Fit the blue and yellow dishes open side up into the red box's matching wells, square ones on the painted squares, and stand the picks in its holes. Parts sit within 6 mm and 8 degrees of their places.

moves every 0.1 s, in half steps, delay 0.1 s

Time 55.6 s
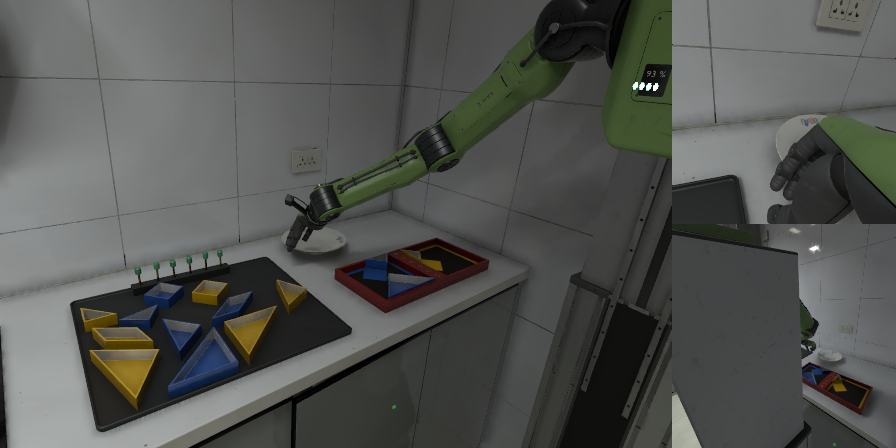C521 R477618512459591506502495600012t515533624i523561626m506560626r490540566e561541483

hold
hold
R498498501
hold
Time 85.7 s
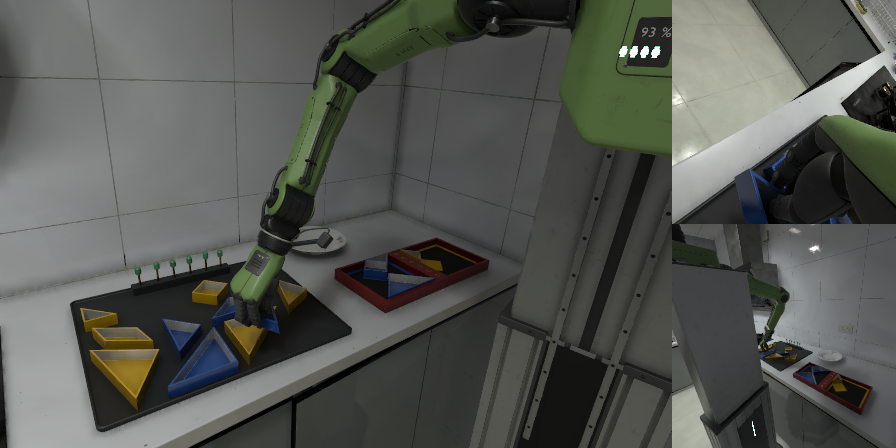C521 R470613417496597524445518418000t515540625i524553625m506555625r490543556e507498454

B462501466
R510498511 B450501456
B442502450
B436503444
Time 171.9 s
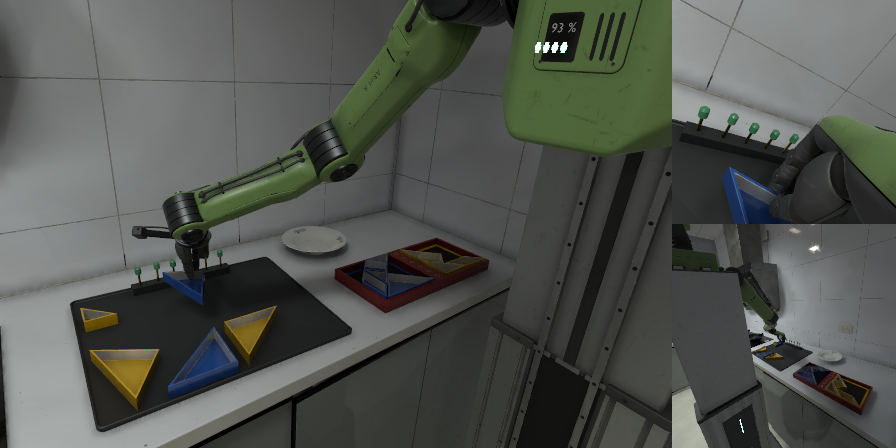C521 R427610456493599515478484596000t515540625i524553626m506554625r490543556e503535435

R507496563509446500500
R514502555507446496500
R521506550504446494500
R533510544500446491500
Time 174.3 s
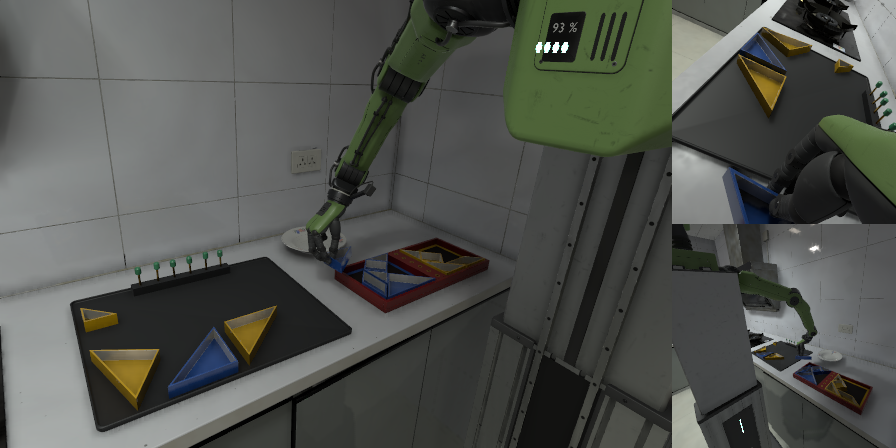C521 R503613485520598494413514452000t515540625i524553626m506554625r490543556e535503469

B499500500
B490500500
B475500500
B461500499
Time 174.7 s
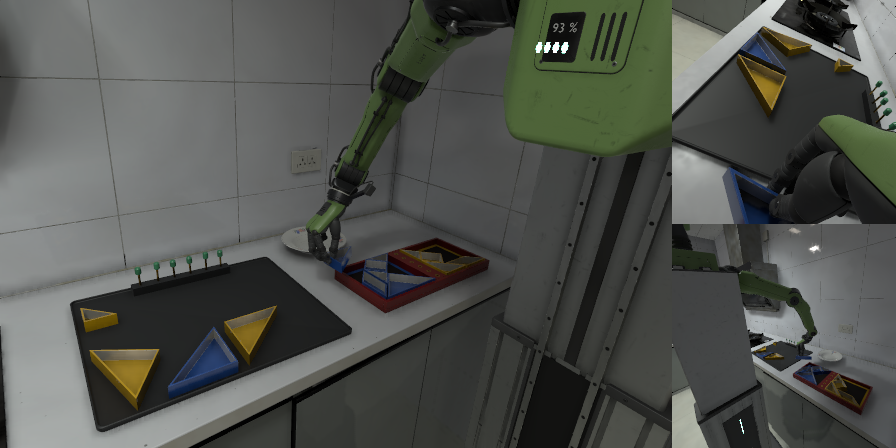C521 R504612486520598494413515453000t515540625i524553626m506554625r490543556e538502472

B456500499
B461500499
B476500500
B488500505
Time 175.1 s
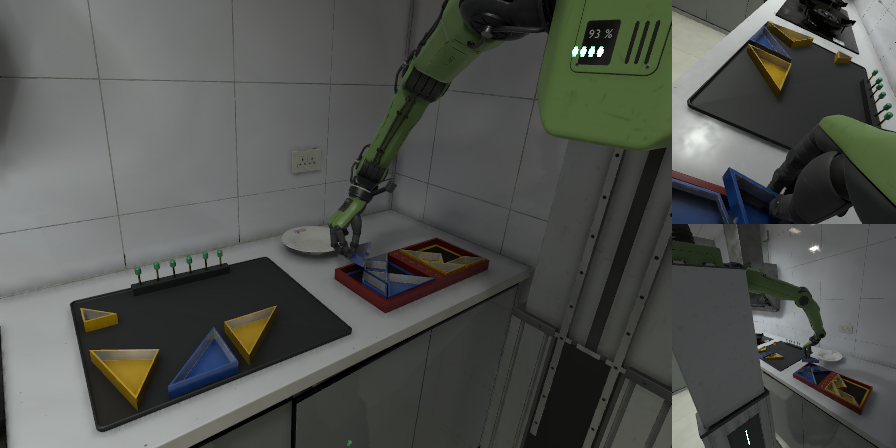C521 R518613496519598494413514453000t515540625i524553626m506554625r490543556e549502480

B484500520
R489498492 B469499539
Rt503516494i497490496 B457498552
B455498551
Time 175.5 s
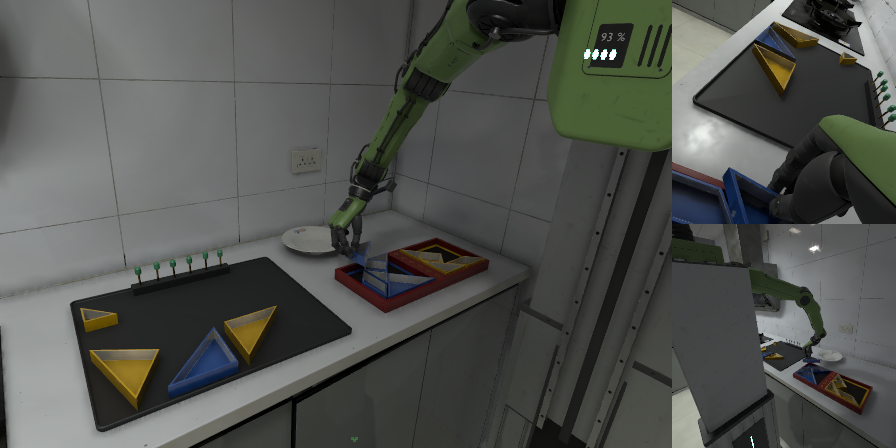C521 R516613494521598495416515448000t515540625i524553626m506554625r490543556e550502482

R510500506 B465499539
B481500521
R488500490
R491500491
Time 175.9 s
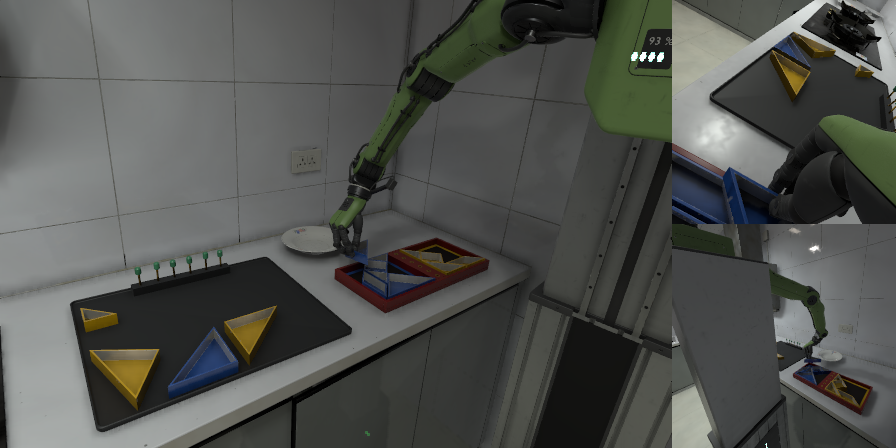C521 R517613496520598497422514439000t515540625i523553626m506554625r490543556e550502485

R498498496
hold
hold
hold
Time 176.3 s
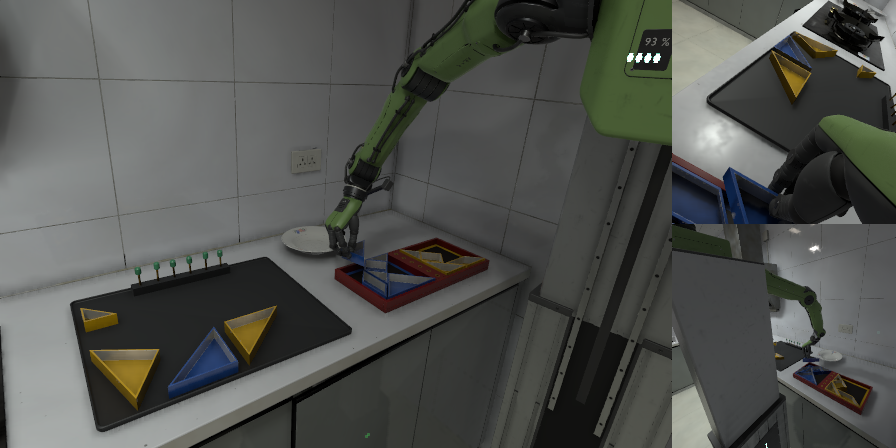C521 R515612494521598497422515439000t515540625i523553626m506554625r490543556e550502485

hold
hold
hold
hold
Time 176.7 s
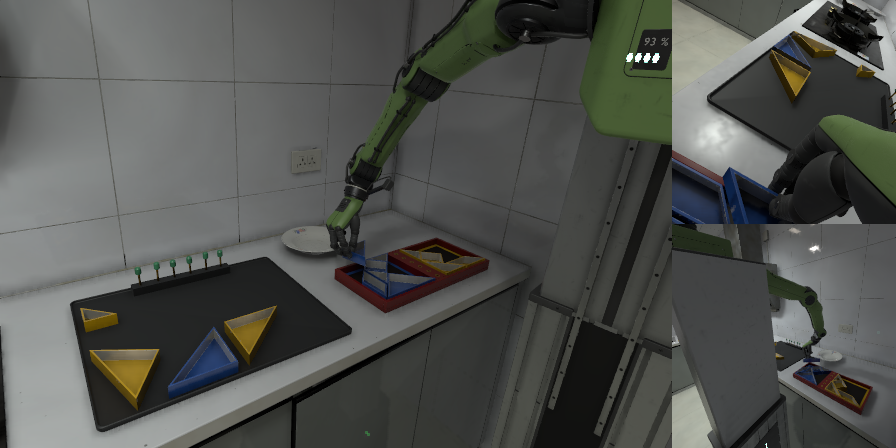C521 R516613495521598497422515439000t515540625i523553626m506554625r490543556e550502485

R498512496504502503500
R492526488507506505500
R489534483508508507500
R491532487508506507500
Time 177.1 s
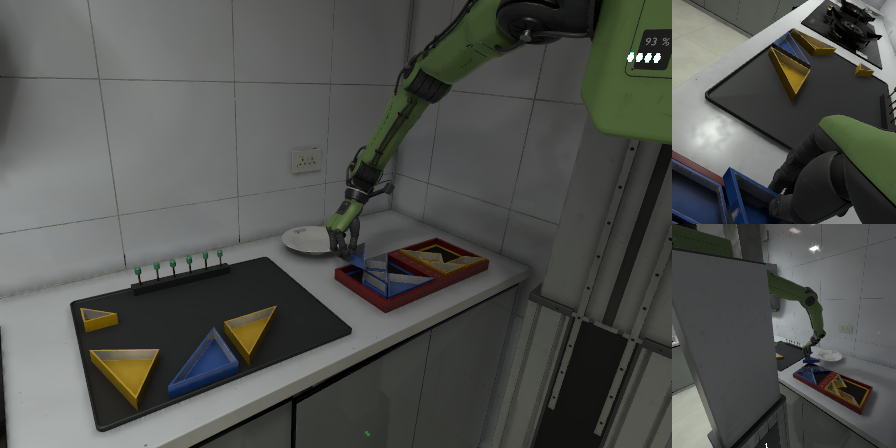C521 R515615494519598499421514441000t515540625i523553626m506554625r490543556e551504485

R496528493506504508500
R502524499503502510500
R504514504
R504504504
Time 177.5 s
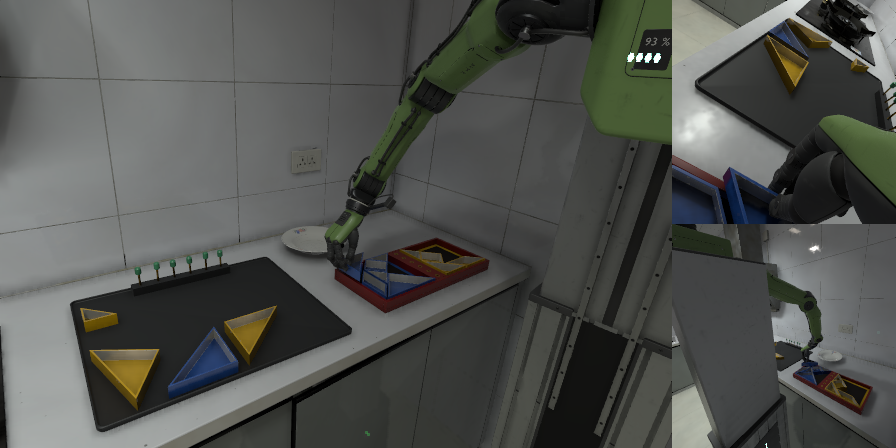C521 R514622492512599502418511444000t515540625i523553626m506554625r490543556e554510483

R505498506
R505500506
R506500508
R505500506
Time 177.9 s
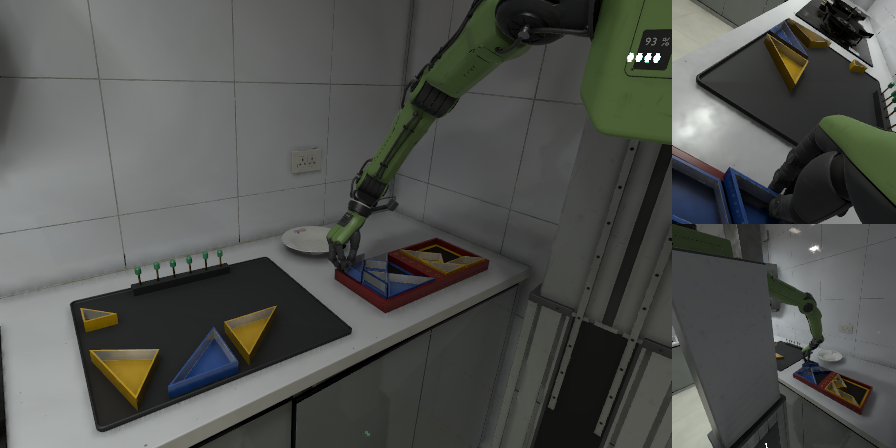C521 R515622494512599503418511444000t515540625i523553626m506554625r490543556e555511482

R504502504499500503500
R503504501
R502508499502500504500
R502510499502500504500
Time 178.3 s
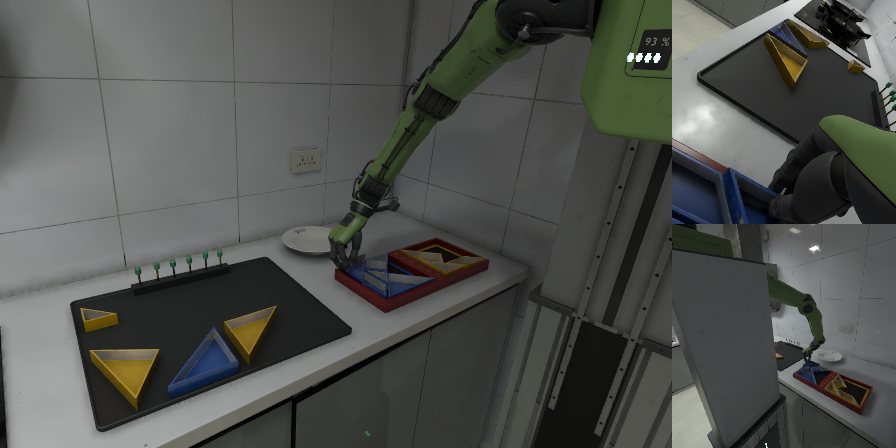C521 R516623495510599502418510444000t515540625i523553626m506554625r490543556e556512482

R500512500503500505500
R497510499
R499506498500500504500
hold
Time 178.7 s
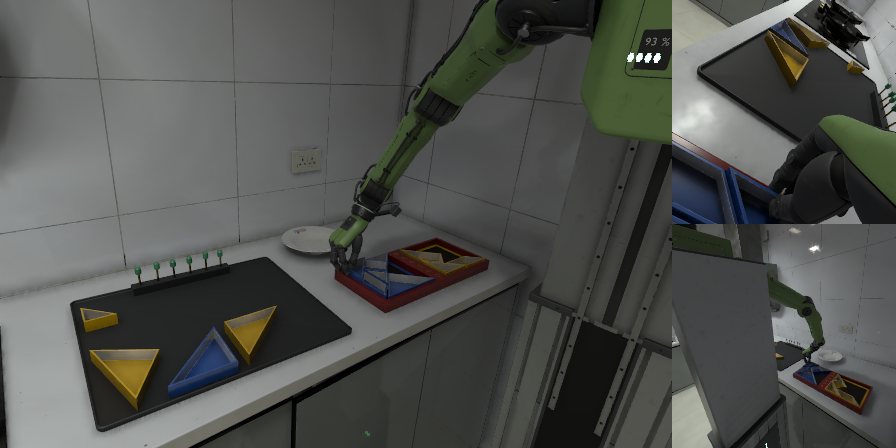C521 R515625494507600503418508444000t515540625i523552626m506554625r490543556e557515481

R500502500i498492497m500494497
R500502500502500499500
hold
hold
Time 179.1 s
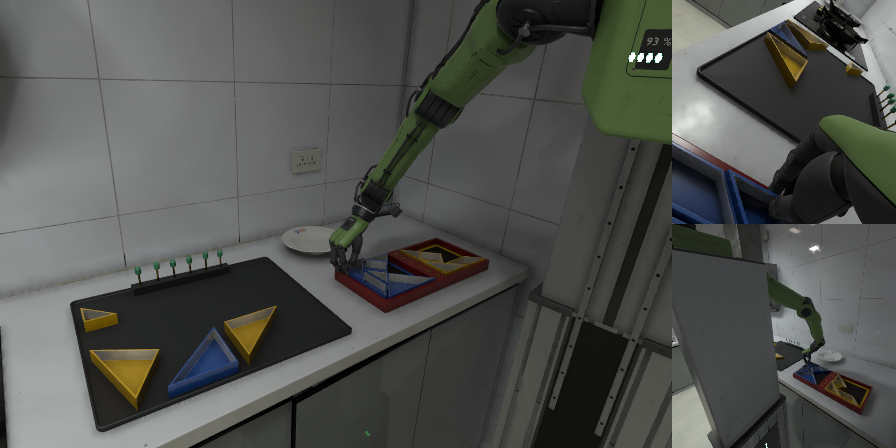C521 R515625494506600503418507444000t515539625i523552626m506554625r490543556e557515480

R498500501500500500500
hold
hold
R500500500
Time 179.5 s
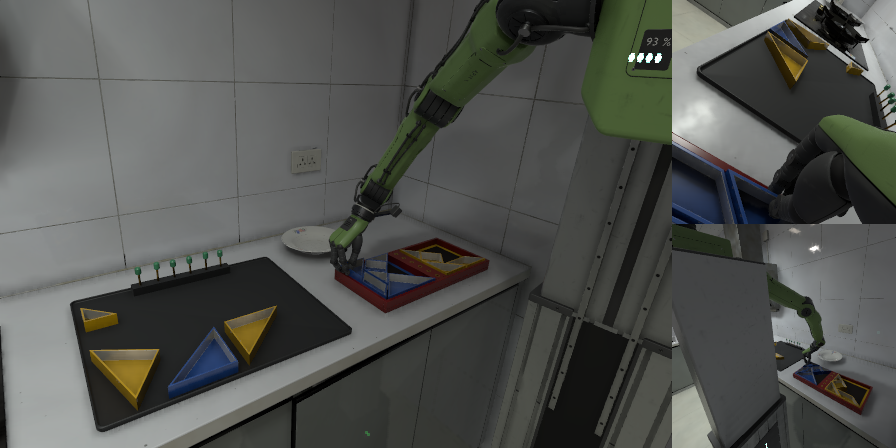C521 R515625494507600503418507444000t515539625i523552626m507554625r490543556e557515480

hold
hold
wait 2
Ri499493497
R500500500500500500500t501508498i499496499m500497499
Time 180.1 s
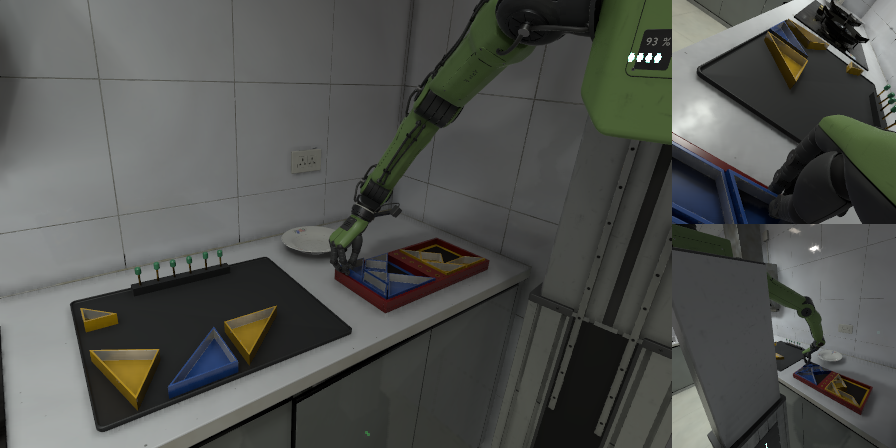C521 R515625495507600503418507444000t515539625i523552626m507554625r490543556e557515480

Rt500499500i499500500m500501500
Rt500498500i499502500m500502500
Rt500498500i500504500m500503500
Rt500498499i500505500m500504500
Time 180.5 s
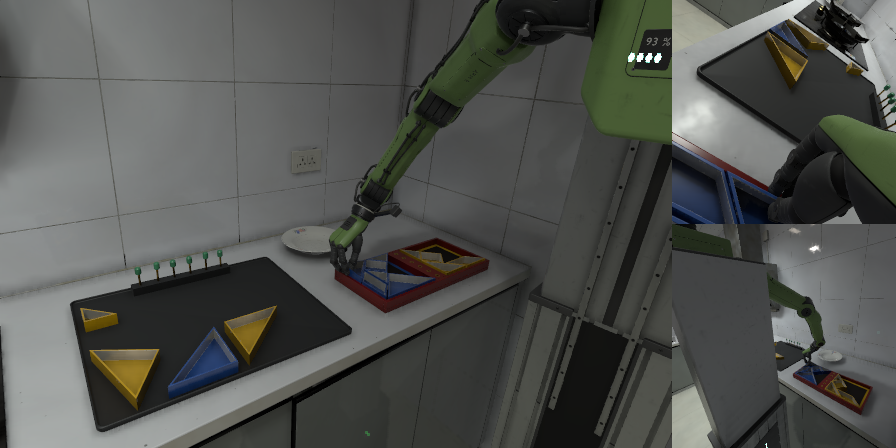C521 R515625495507600503418507444003t515536625i523553626m507556625r490543556e557515480

Rt500495499i500510500m500506500r500499503
Rt500496499i501509500m500504500r500499505
Ri501508500r500499505
Ri501502500r500499505
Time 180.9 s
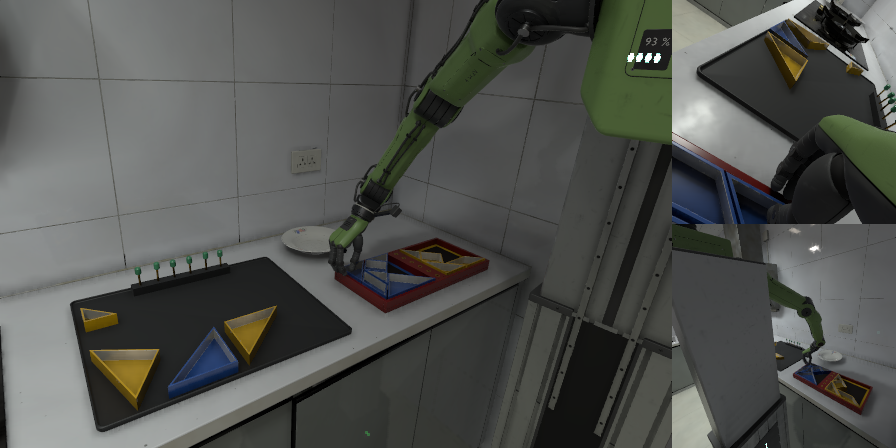C521 R515625495507600503418507444014t515533624i523562625m507560625r490542560e557515480

Ri500499500r500499505
Ri500497500r500499504
Ri500498500
R500496500499500498500t500501500m499501501
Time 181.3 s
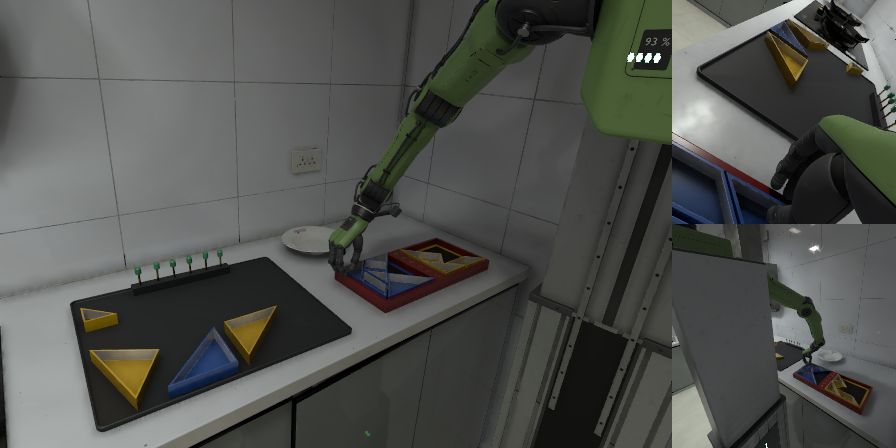C521 R515625495507600503418507444014t515532624i523561625m507560625r490540565e557515480

R498490501500500496500
R496478500500500491500
R496464500500500487500
R498466505499506485500m501500499
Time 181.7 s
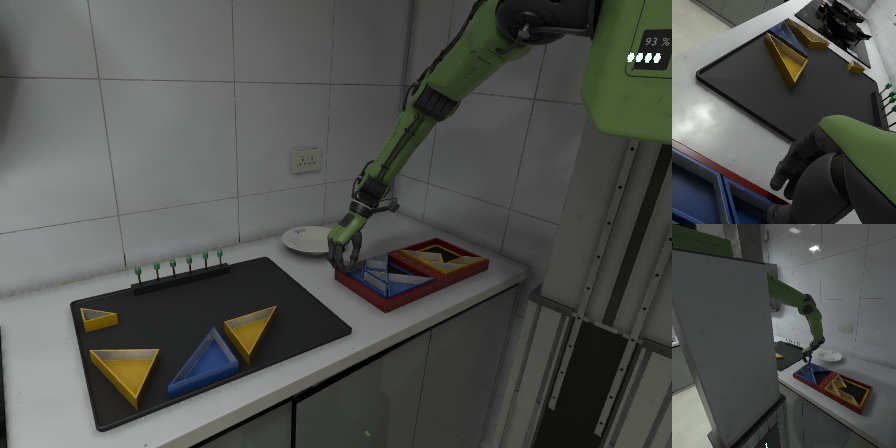C521 R515622495511599503418511444013t515533624i524561625m506561626r490540566e555512482

R505476513499516485500
R513486516500520487500
R520490512502518486500
R519494506502514490500
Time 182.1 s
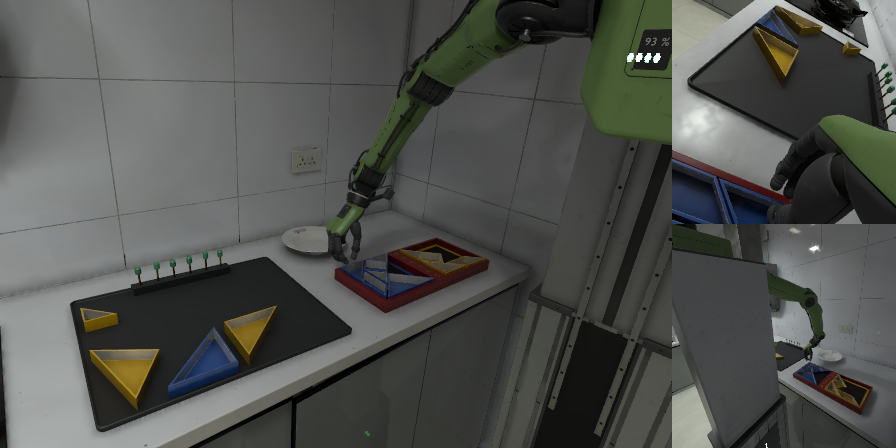C521 R517617497522598501414520452013t515533624i524561625m507561625r490540566e552505485

R510498502502506495500
hold
hold
B501500500
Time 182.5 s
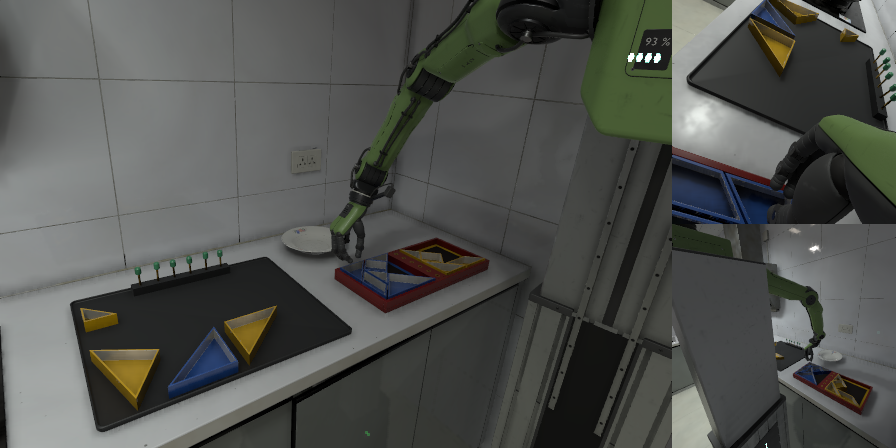C521 R519617498525597501413523456013t515533624i524561625m507561625r490540566e552502485

B506500497
B516500493
B528500487
B539499480
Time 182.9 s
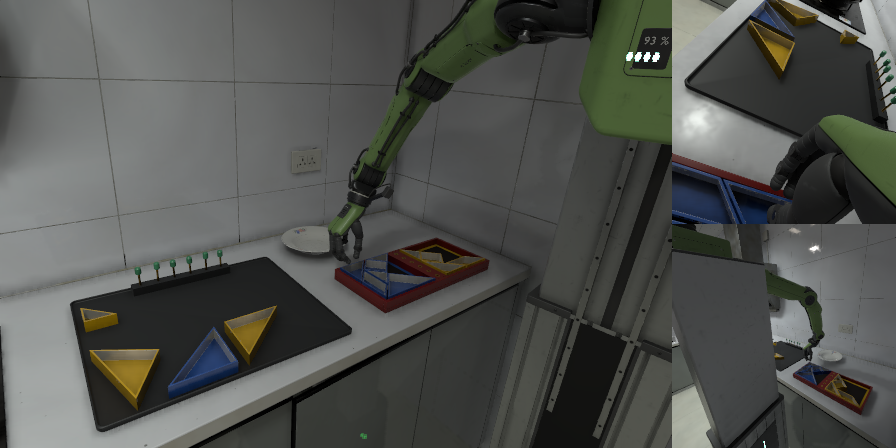C521 R516617495525597500413523457013t515533624i524561625m507561625r490540566e548502482

B549498474
B557498473
R500500500 B563498473
B567498471
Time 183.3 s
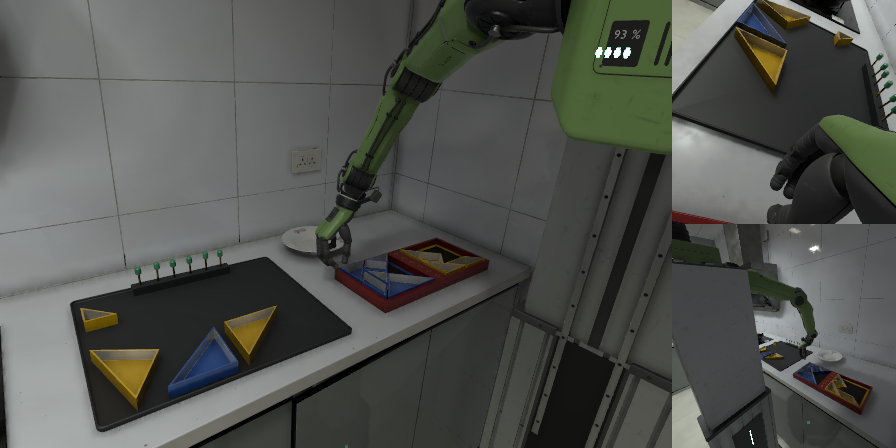C521 R508617487525597499410523462013t515533624i524561625m507561625r490540566e542503474

B569497469
B570497470
B569497472
B565498475
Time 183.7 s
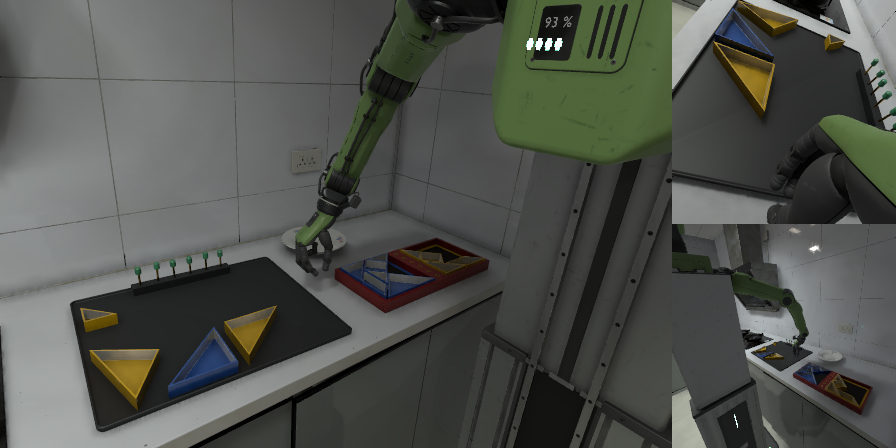C521 R495617476525597497407523470013t515533624i524561625m507561625r490540566e528503460

B559498477
R501500502 B552498480
B544498483
B534499488
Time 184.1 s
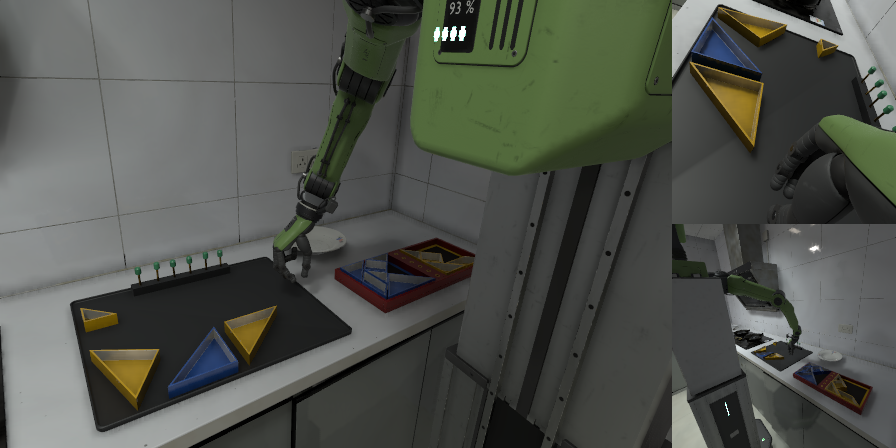C521 R484617468525597495406523477013t515533624i524561625m507561625r490540566e515503449

B523499493
B511499497
R503500501 B503499503
B500499514
